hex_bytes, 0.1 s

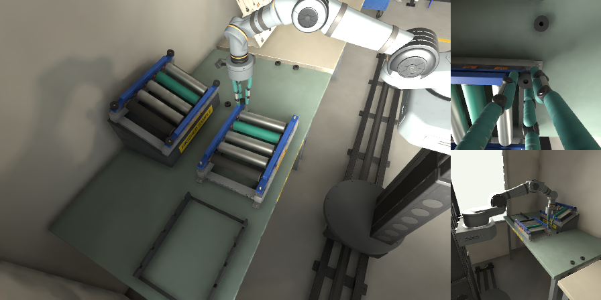R 2 711 785, 0 100 0, -29 0 96, 27. Base. Camera 799, -8 80 60, 100 10 0

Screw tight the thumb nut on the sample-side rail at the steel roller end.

8008008008007FF8A3D8F800800800
